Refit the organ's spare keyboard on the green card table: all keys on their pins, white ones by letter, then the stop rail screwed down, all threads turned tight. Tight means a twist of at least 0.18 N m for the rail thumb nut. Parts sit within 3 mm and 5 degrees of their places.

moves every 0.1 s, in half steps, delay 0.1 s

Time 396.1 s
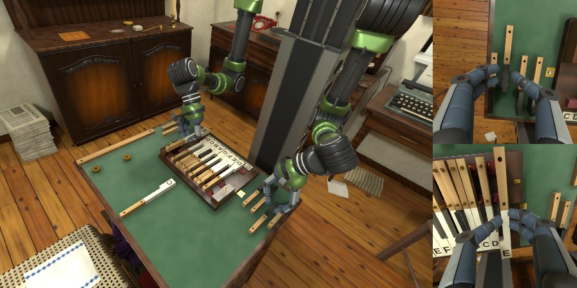C542 R489636411490599502430492571006t500489644i512513646m488512646e529612487 L559640346481595477429503570020t500519645i512482647m488482646e615612422

R502500502e506478507 Le503476505
Re508468510 Le504466507
Re508462510 Le504460509
R500500502e508458510 Le504456509
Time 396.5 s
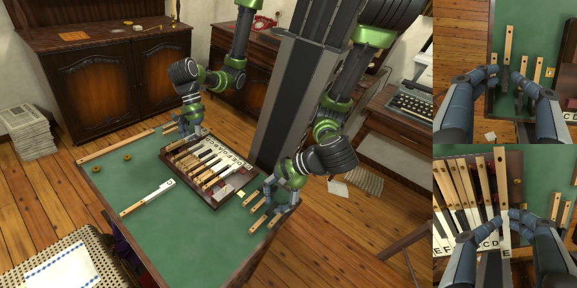C542 R489636411490599502430492571006t500489644i512513646m488512646e530607488 L559640346481595477429503570020t500519645i512482647m488482646e616607423

Re508454510 Le504452509
Re508452510 Le504450509
Re506454511 Le504452507
Re506458507 Le503456505
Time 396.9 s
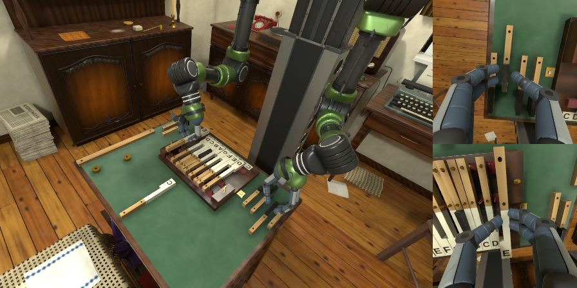C542 R489636411490599502430491571006t500489644i512513646m488512646e531601489 L559640346481595477429503570020t500519645i512482647m488482646e616601425

Re503464505 Le501464504
R500498502e503472503 Le500472502
Re502482502 L500496502
L500496502
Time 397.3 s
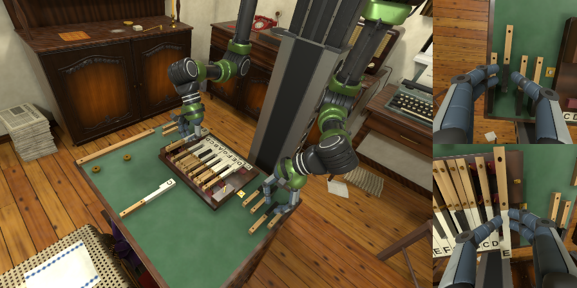C542 R489636411490599502430491571006t500489644i512513646m488512646e532595491 L559640346481595477429503570020t500519645i512482647m488482646e617594425

hold
hold
R502498502497498503500 L500498502505500497500
R502502502495498505500 L498500500510500492500
R502506502 L498500500516500488500
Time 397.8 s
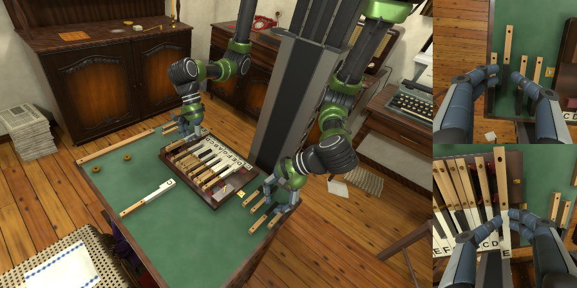C542 R489636411490599502430492571006t500489644i512513646m488512646e532594491 L559640347481596477429503570020t500519645i512482647m488482646e617593425

R500510502498498502500 L498500500519500486500
R500512502 L497500503521500485500
R500512502500498500500 L496500501519500484500
R500512502 L496500501515500486500
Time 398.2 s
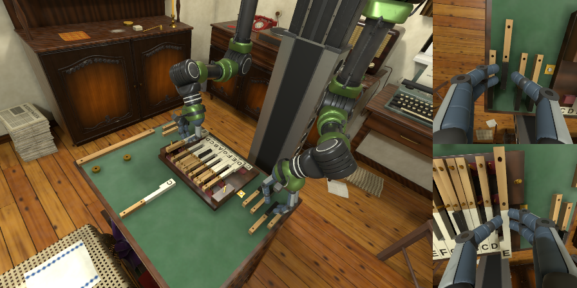C542 R489638411488599500429491570006t500489644i512513646m488512646e533594493 L558640347490599489429501571020t500519645i512482647m488482646e613594417

R500510502 L498502502512500489500
R502506502t500524488m500476487 L501512504
R502502502500502500500 L500522502
L502526502
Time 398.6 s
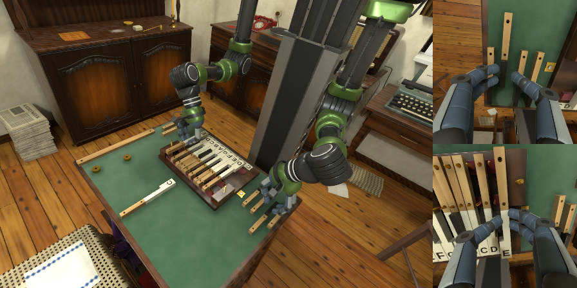C542 R489640411488599500429491570006t500489644i512512646m488512646e533594493 L558641347496600496429500571020t500519645i512482647m488482646e611594414

L502524502
L502518502
L500512502
L500506500
